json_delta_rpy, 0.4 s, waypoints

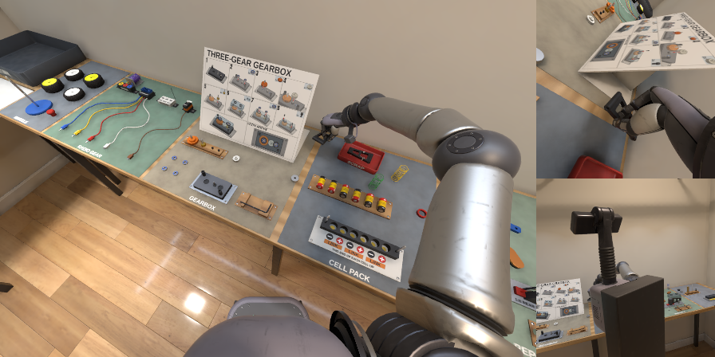R 651 -206 92, 7 -7 -100, 67 74 -1, 0, tips 13 31 105, 14 45 106, 5 38 53, -9 36 46. Base. Head 0 56. Camera 123 -2 618, 56 0 -83, 0 -100 0

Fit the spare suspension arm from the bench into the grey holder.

{"arm": {"position": {"x": -40.2, "y": 17.8, "z": 42.5}, "rotation": {"roll": -3.6, "pitch": 4.4, "yaw": -25.6}, "thumb": {"thumb_x": 1.7, "thumb_y": 11.1, "thumb_z": -3.9}, "index": {"index_x": 1.6, "index_y": -11.2, "index_z": -4.0}, "middle": {"middle_x": 0.0, "middle_y": 0.0, "middle_z": -0.1}, "ring": {"ring_x": 0.0, "ring_y": -0.6, "ring_z": 0.4}}, "base": {"forward": 0.0, "left": -0.1, "turn_left": 0.0}, "head": {"pan": -0.1, "tilt": -0.1}}
